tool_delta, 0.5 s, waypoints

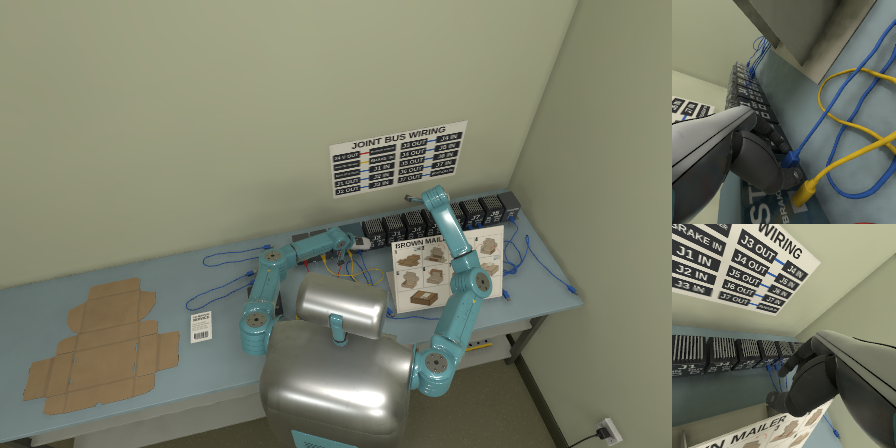R 295 1153 966, -3 100 1, 57 1 82, 14, tips 14 27 124, 16 68 125, 6 44 74. L 29 1445 1025, -7 94 33, -98 0 -22, 16, tips 16 -25 124, 16 -67 125, 7 -45 67. Base. Camera 1492, -4 78 63, 100 5 0

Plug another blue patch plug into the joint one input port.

R501499500500500500501t499500500i500500500m500500500 L501501482499500501499t500500500i500500500m499500505 B501500500
